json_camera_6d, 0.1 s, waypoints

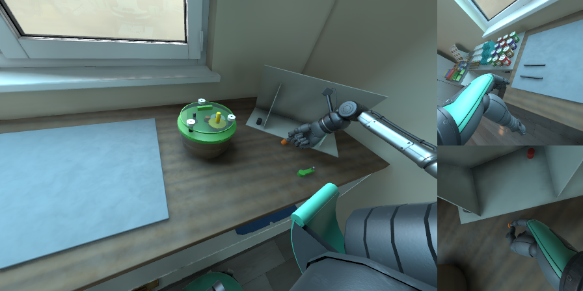R 265 -24 625, -88 32 35, 44 26 86, 0, tips 33 78 95, 29 110 121, 5 40 64, -10 38 59, -22 38 54. L -548 180 66, -11 71 70, 90 38 -24, 96, tips 15 12 123, 21 -106 124, 4 -106 125, -13 -107 122, -28 -104 102. Base. Head -35 35. Camera 449, 12 -71 -70
{"right": {"position": [0.265, -0.024, 0.625], "rotation": [-0.187, -0.911, 0.367, 0.435, 0.258, 0.863], "gripper": 0.000, "thumb": [0.033, 0.078, 0.095], "index": [0.029, 0.110, 0.121], "middle": [0.005, 0.040, 0.064], "ring": [-0.010, 0.038, 0.059], "little": [-0.022, 0.038, 0.054]}, "left": {"position": [-0.548, 0.180, 0.066], "rotation": [0.429, -0.601, 0.675, 0.896, 0.376, -0.236], "gripper": 0.096, "thumb": [0.015, 0.012, 0.123], "index": [0.021, -0.106, 0.124], "middle": [0.004, -0.106, 0.125], "ring": [-0.013, -0.107, 0.122], "little": [-0.028, -0.104, 0.102]}, "base": [0.000, 0.000, 0.000], "head": [-0.605, 0.610]}

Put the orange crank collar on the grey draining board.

{"right": {"position": [0.265, -0.024, 0.624], "rotation": [-0.134, -0.939, 0.316, 0.327, 0.259, 0.909], "gripper": 0.000, "thumb": [0.033, 0.078, 0.095], "index": [0.029, 0.110, 0.121], "middle": [0.005, 0.040, 0.064], "ring": [-0.010, 0.037, 0.059], "little": [-0.022, 0.038, 0.054]}, "left": {"position": [-0.548, 0.179, 0.066], "rotation": [0.431, -0.598, 0.675, 0.895, 0.376, -0.238], "gripper": 0.096, "thumb": [0.015, 0.012, 0.123], "index": [0.021, -0.106, 0.124], "middle": [0.004, -0.106, 0.125], "ring": [-0.013, -0.107, 0.122], "little": [-0.028, -0.104, 0.102]}, "base": [0.000, 0.000, 0.000], "head": [-0.609, 0.605]}
